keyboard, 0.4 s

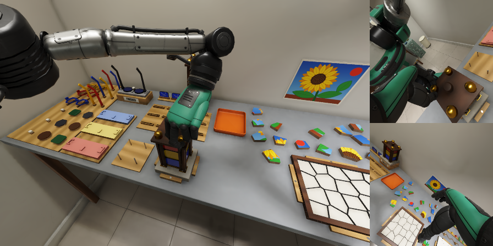R 409 43 188, 0 100 1, 16 -1 99, 96, tips 15 -12 123, 21 106 124, 4 106 125, -13 107 122, -28 104 102. L -14 284 249, 1 100 -1, 60 0 80, 13, tips 14 -33 124, 24 -62 125, 6 -59 124, -10 -43 56, -22 -42 51. Base. Head 9 33. Camera 462, -2 68 73, 100 3 0

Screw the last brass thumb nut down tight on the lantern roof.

L> a2 s1 e14 x12 thumb -1 3 2 index 0 -1 1 middle 0 -2 2
